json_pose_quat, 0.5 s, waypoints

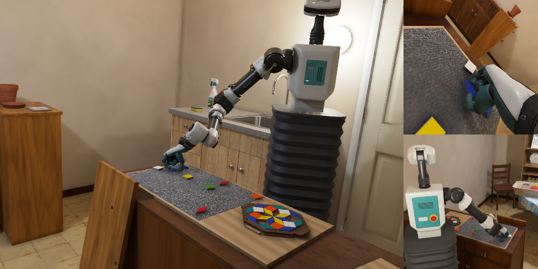R 223 -594 14, 0 0 -100, -32 -95 0, 13, tips 17 27 107, 18 67 107, 6 44 74, -10 40 66, -21 39 60. Base. Camera 1597 -288 496, -97 -13 -21, -15 99 7
{"arm": {"position": [0.223, -0.594, 0.014], "rotation": [0.001, -0.987, 0.161, -0.002], "gripper": 0.013, "thumb": [0.017, 0.027, 0.107], "index": [0.018, 0.067, 0.107], "middle": [0.006, 0.044, 0.074], "ring": [-0.010, 0.040, 0.066], "little": [-0.021, 0.039, 0.060]}, "base": [0.000, 0.000, 0.000]}

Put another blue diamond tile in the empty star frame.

{"arm": {"position": [0.223, -0.594, 0.012], "gripper": 0.010, "thumb": [0.017, 0.029, 0.105], "index": [0.019, 0.062, 0.106], "middle": [0.006, 0.044, 0.072], "ring": [-0.010, 0.040, 0.064], "little": [-0.021, 0.039, 0.058]}}
